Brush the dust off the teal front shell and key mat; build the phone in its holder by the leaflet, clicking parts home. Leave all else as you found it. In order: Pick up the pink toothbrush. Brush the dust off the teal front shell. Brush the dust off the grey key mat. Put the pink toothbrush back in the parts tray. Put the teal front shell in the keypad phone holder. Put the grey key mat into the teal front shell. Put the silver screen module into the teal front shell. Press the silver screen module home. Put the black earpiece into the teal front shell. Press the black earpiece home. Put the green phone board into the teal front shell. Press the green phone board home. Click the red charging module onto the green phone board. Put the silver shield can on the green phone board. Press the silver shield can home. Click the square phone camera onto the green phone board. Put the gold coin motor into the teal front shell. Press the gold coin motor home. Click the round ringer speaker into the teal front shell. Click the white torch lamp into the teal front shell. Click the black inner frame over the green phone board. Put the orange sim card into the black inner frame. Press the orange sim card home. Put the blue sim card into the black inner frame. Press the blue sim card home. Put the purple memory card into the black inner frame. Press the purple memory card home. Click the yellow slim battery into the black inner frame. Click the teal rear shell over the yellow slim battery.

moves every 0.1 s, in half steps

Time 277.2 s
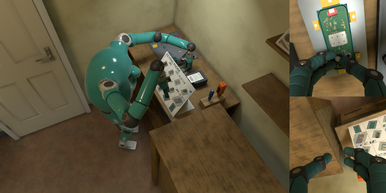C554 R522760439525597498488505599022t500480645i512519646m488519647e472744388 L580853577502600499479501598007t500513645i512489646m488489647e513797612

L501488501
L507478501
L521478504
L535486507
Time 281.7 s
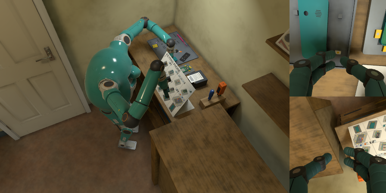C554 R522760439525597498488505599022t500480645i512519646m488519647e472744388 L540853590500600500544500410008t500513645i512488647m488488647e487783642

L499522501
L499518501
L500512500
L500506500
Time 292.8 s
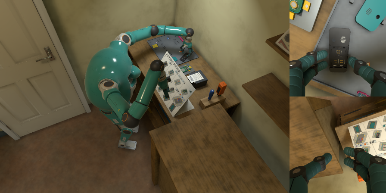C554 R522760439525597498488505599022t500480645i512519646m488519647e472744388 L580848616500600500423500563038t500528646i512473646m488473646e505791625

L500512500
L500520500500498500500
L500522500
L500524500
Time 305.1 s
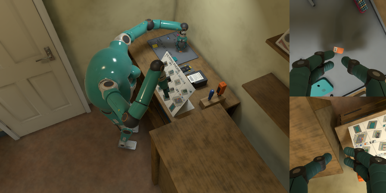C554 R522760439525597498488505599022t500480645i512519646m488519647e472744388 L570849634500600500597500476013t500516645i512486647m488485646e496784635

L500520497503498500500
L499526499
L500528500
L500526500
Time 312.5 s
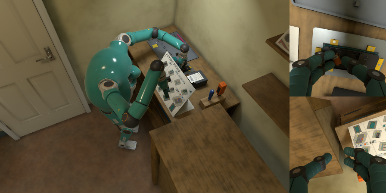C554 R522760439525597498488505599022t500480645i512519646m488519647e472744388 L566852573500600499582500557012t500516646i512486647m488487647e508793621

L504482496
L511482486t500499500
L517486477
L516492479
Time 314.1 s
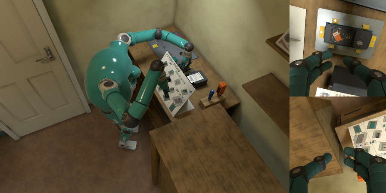C554 R522760439525597498488505599022t500480645i512519646m488519647e472744388 L572840564500600499582500557020t500519646i512482647m488482647e515789612

L503494497
hold
hold
L499500501t500496500i500505500m500504500
L496502504500506500500t500495500m500505500
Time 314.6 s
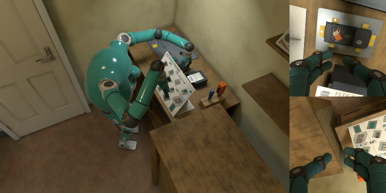C554 R522760439525597498488505599022t500480645i512519646m488519647e472744388 L572840564500600499582500557016t500517646i512484647m488484647e515789612

L496502507500530500500t500495500i500505500m500505500
L494502508500556500500t500497499i500503499m500502499
L493502510500570503500t500492497i500507498m500506498
L493502510501574504500t500499500i500501500m500501500
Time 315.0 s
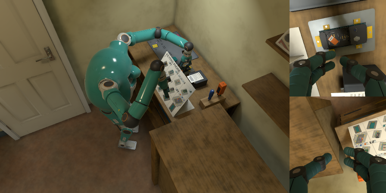C554 R522760439525597498488505599022t500480645i512519646m488519647e472744388 L571841566499600500598501517004t500511644i512490646m488489646e514788614

L494502508501574501500t500501501
L493502507500576503500
L492504508500576503500
L494504508500574503500
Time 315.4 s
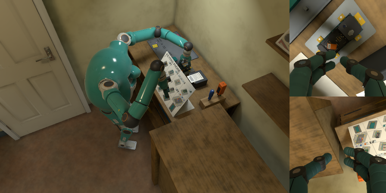C554 R522760439525597498488505599022t500480645i512519646m488519647e472744388 L569841568498600501592502461008t500513645i512488647m488488646e514787615

L494504508500574503500
L494504508499576504500
L494504508499576504500
L494504508499576504500
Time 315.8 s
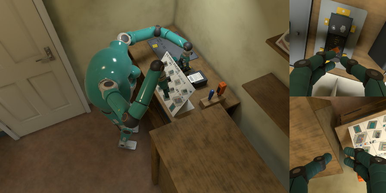C554 R522760439525597498488505599022t500480645i512519646m488519647e472744388 L568842570497600503557504418008t500513645i512488647m488488646e513786616

L493504507499576504500
L494506506499576504500
L496506507499576504500
L496508507500576506500
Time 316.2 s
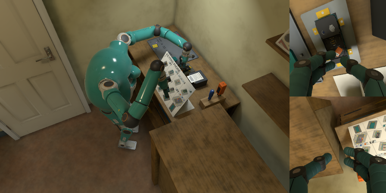C554 R522760439525597498488505599022t500480645i512519646m488519647e472744388 L567843571496600505502505400008t500513645i512488647m488488646e513785617

L496510504499574507500
L497510503497570506500
L499508501499548504500
L499508501500524503500
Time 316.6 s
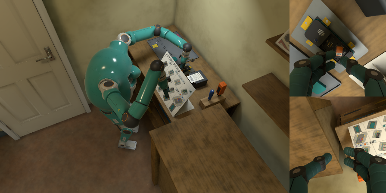C554 R522760439525597498488505599022t500480645i512519646m488519647e472744388 L566845572494600506460503408008t500513645i512488647m488488646e513785617

L500506500500510500500
L500504500
hold
hold
L499506501499498499500
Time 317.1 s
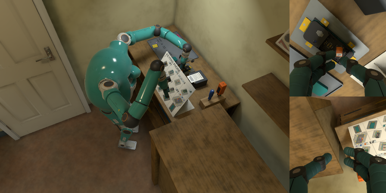C554 R522760439525597498488505599022t500480645i512519646m488519647e472744388 L566846572495600506458504409008t500513645i512488647m488488646e513785617

L499510501497498497500
L499516501497498494500
L497518500497500494500
L497520500499500496500
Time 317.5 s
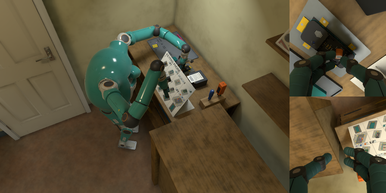C554 R522760439525597498488505599022t500480645i512519646m488519647e472744388 L566849572498600504459503409008t500513645i512488647m488488646e511787619

L500520500
L500516500
L501510501
hold
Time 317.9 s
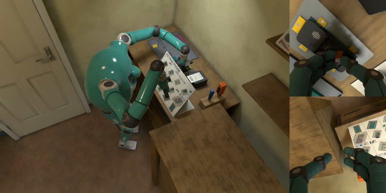C554 R522760439525597498488505599022t500480645i512519646m488519647e472744388 L566852572499600504459503409008t500513645i512488647m488488646e511788619

hold
hold
L499506501496500501500
L500506503
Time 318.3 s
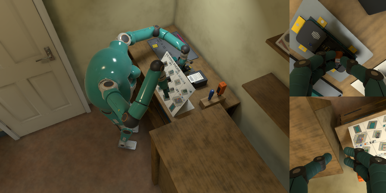C554 R522760439525597498488505599022t500480645i512519646m488519647e472744388 L566852572499600502459501409007t500513645i512489646m488488646e510788619

L500506503496500501500
L500506500499500501500
L500506500
hold
Lt500496500i500503500m500504500
Li500504500
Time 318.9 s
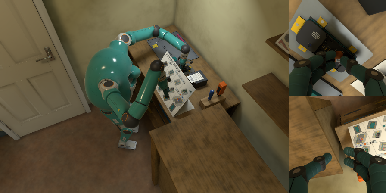C554 R522760439525597498488505599022t500480645i512519646m488519647e472744388 L566852572498600501459500409007t500513645i512489646m488489646e510788619

Lt500495500m500505500
Lt500495500i500504500m500499500
L499506499t500495500i500504501m500498500
Lt500497500m500498500
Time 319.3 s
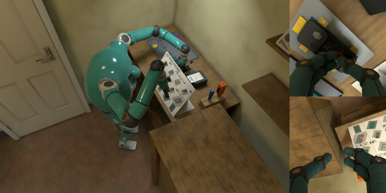C554 R522760439525597498488505599022t500480645i512519646m488519647e472744388 L566852573498600501459501409000t500507646i512491646m488490647e510788620

Li500504500
Lt500498499i500502499m500503499
Lt500497499m500504499
L497502497
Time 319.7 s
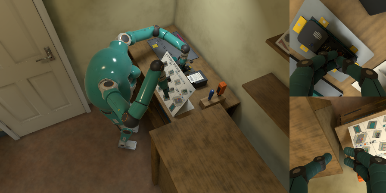C554 R522760439525597498488505599022t500480645i512519646m488519647e472744388 L566852573499600501459501409000t500506646i512492646m488491646e510788620

L497496497
L497488497
L500480497t500499499
L501478499t500498499i500502499m500503499
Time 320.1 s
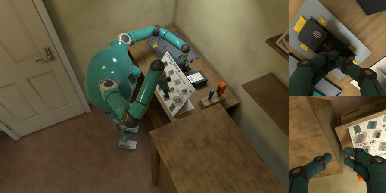C554 R522760439525597498488505599022t500480645i512519646m488519647e472744388 L566850572498600501459500409000t500504645i512493646m488492646e510787620

L500480500
L500486500
L500490500i500502500
hold
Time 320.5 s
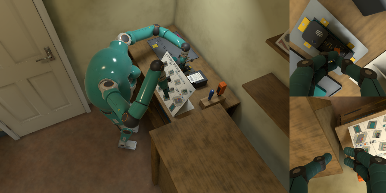C554 R522760439525597498488505599022t500480645i512519646m488519647e472744388 L566847572498600501459500409000t500503645i512493646m488493646e510785620

hold
hold
L500498500
L500494500t500501500i500500499m500499500
L500490500t500506500i500497500m500497500
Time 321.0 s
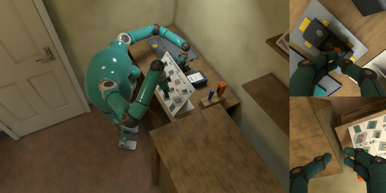C554 R522760439525597498488505599022t500480645i512519646m488519647e472744388 L566846572498600501459500409000t500504645i512494646m488493646e510785620

L500490500t500509501i500495501m500495501
Lt500508501i500495501
hold
Li500498500m500499500
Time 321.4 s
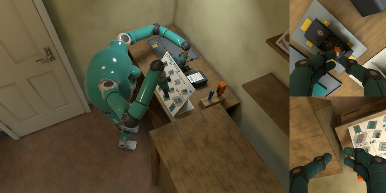C554 R522760439525597498488505599022t500480645i512519646m488519647e472744388 L566844572498600501459500409007t500513646i512488647m488488647e511784620

hold
hold
L501504501497508497500
L501508501496518493500
L501510501494520492500
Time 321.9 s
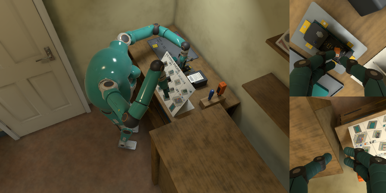C554 R522760439525597498488505599022t500480645i512519646m488519647e472744388 L566845572500600500453500412008t500513646i512488647m488488647e509785621

L501508501494520492500
L501506501
L501502501499504499500
L501500499
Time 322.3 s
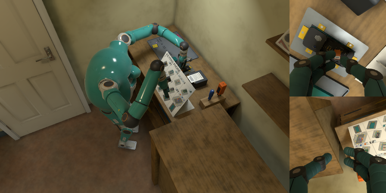C554 R522760439525597498488505599022t500480645i512519646m488519647e472744388 L567846572504600497445500416008t500513646i512488647m488488647e508785623

hold
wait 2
L499504501
L499510501499500501500
L500516503
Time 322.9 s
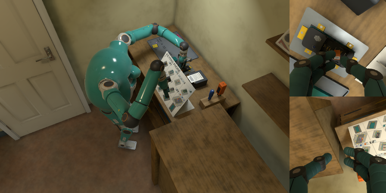C554 R522760439525597498488505599022t500480645i512519646m488519647e472744388 L566847572504600496445499416008t500513646i512488647m488488647e508786623

L500518500497500500500
L500520500497500500500
L500520500
L500514500
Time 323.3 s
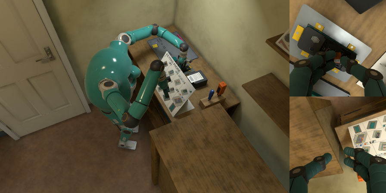C554 R522760439525597498488505599022t500480645i512519646m488519647e472744388 L567851573504600495445498416008t500513646i512488647m488488647e507788623

L500510500
hold
hold
Lt500495500i500505500m500503501
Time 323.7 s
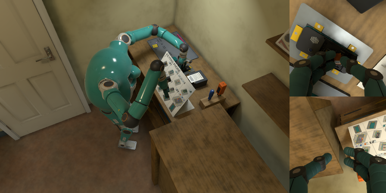C554 R522760439525597498488505599022t500480645i512519646m488519647e471744388 L567852573504600495445498416007t500513646i512488647m488489646e507788623

Lt500494500m500504501
Li500505500
Lt500496500i500505500m500506500
Lt500497499i500502499m500503499
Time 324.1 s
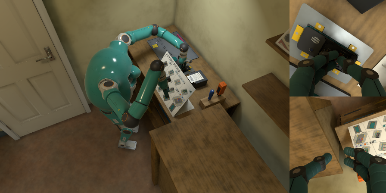C554 R522760439525597498488505599022t500480645i512519646m488519647e472744388 L567852573504600495445498416000t500507646i512494647m488492647e507788623

Lt500496498i500503498m500505498
L497504497t500496498i500503498
L499498499i500503499
L500492500i500502500
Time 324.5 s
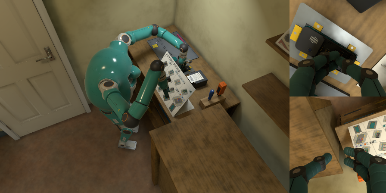C554 R522760439525597498488505599022t500480645i512519646m488519647e472744388 L566852572503600495445498416000t500505645i512495646m488494646e507788623

L501486501
L500482500
L500480500
L500480500
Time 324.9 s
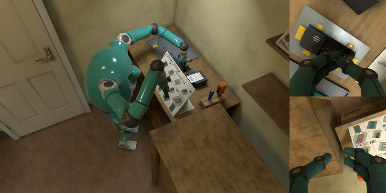C554 R522760439525597498488505599022t500480645i512519646m488519647e472744388 L566848573504600495445498416000t500505645i512495646m488494646e507786624

L501484499
L500490500
L500496500
hold
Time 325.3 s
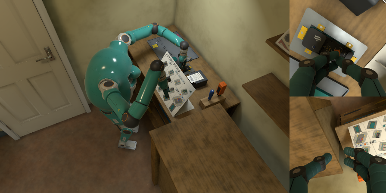C554 R522760439525597498488505599022t500480645i512519646m488519647e472744388 L567846572504600495445498416000t500505645i512495646m488494646e507785624

hold
hold
L500496500t500499500m500501500
L500492500t500503500i500498500m500498500
L501490501t500507500i500494500m500495500
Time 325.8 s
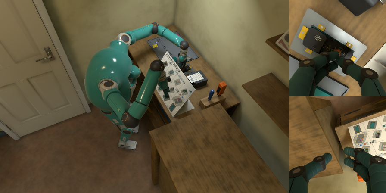C554 R522760439525597498488505599022t500480645i512519646m488519647e472744388 L567845572504600495445498416000t500506645i512494646m488494646e508785624

L500492500t500508500i500493500m500494500
Lm500495501
L500498500
hold
hold
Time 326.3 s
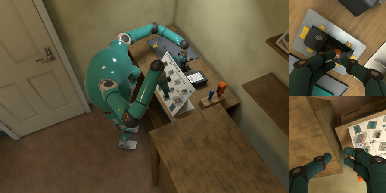C554 R522760439525597498488505599022t500480645i512519646m488519647e472744388 L567844573504600495445498416008t500513645i512488646m488488647e508784624

L501504501
L501508504499500499500
L501512504
L501510504497500497500
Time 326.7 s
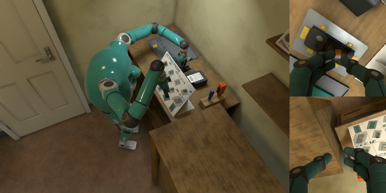C554 R522760439525597498488505599022t500480645i512519646m488519647e472744388 L567845573504600494445498416008t500513645i512488646m488488647e507785624

hold
hold
hold
L500504500
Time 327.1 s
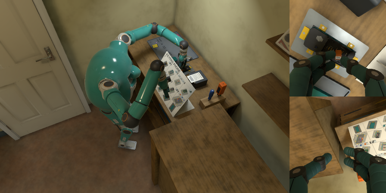C554 R522760439525597498488505599022t500480645i512519646m488519647e472744388 L567846573505600493445497416008t500513645i512488646m488488647e506785625

L499510501
L499516501
L500520500501502499500
L500522500
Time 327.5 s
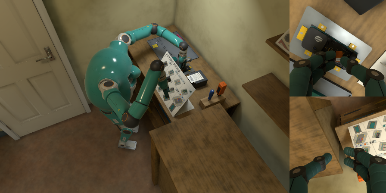C554 R522760439525597498488505599022t500480645i512519646m488519647e472744388 L567850574506600494445498417008t500513645i512488646m488488647e506786625

L501520499
L501514499
L500510500
hold
